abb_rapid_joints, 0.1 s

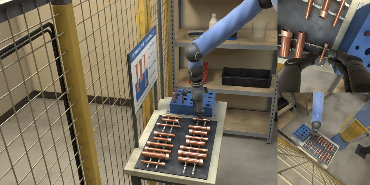R joints 100 41 -129 99 -65 -1 -156, 746 -362 68, -2 -15 -99, 54 -84 11, 27, tips 0 -25 177, 15 24 178, -15 24 178. Torso joints 835. Base. Camera 139 1022 976, 52 -72 -46, -83 -55 -7
MoveAbsJ [100.5,40.7,-128.6,99.3,-65.4,-0.9,-155.8], vmax, fine, tool0;
g_MoveTo 26.8;
Set_thumb [0.0,-25.4,177.0];
Set_index [15.2,24.1,178.0];
Set_middle [-15.2,23.8,178.2];
Set_torso [835.3];
Set_base [0.0,0.0,0.0];

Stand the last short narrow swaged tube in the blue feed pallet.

MoveAbsJ [100.1,40.9,-128.3,99.3,-65.4,-1.4,-155.8], vmax, fine, tool0;
Set_index [15.2,24.2,178.0];
Set_middle [-15.2,23.0,178.1];
